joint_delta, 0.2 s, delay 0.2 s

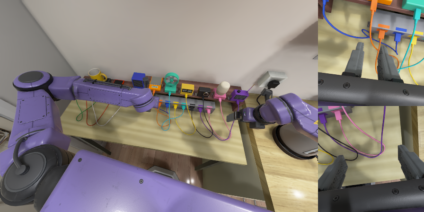R joints 123 75 54 130 57 83 24, 451 -272 185, 30 4 -95, 12 -99 0, 94. L joints 89 55 79 135 18 98 62, 454 157 152, 53 6 -84, 12 -99 0, 28. Torso joints 826. Base. Head 16 57. Camera 118 18 679, 52 15 -84, 28 -96 0

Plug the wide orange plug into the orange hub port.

R500500500500500500500500 L566735545533741481267500 B500500500
